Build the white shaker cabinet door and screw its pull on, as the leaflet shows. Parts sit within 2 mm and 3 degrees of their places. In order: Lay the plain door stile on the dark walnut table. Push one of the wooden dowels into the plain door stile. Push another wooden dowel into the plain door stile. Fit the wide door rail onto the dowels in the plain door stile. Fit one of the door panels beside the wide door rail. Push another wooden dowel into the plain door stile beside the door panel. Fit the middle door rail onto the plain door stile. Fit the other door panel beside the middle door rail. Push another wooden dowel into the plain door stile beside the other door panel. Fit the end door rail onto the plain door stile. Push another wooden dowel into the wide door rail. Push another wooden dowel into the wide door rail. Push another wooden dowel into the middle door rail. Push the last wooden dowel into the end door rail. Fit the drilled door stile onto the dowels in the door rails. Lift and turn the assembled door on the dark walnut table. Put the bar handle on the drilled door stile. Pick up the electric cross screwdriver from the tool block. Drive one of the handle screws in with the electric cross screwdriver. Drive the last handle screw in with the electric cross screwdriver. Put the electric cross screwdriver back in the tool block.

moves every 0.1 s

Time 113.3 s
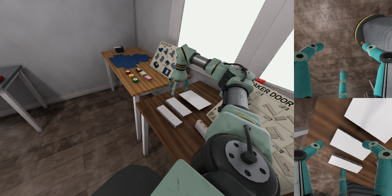C538 R549605403500600500549500413105t500440647i552530647m447530647e586553343 L372586199506600496560500580104t500560647i552470647m448470646e385552136 E456538

hold
hold
hold
hold
hold
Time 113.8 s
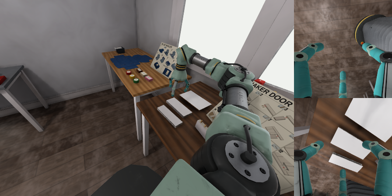C538 R549604405500600500549500413105t500440647i552530647m447530647e586553345 L372587201506600496560500580104t500560647i552470647m448470646e385552139 E456538

hold
hold
hold
hold
hold
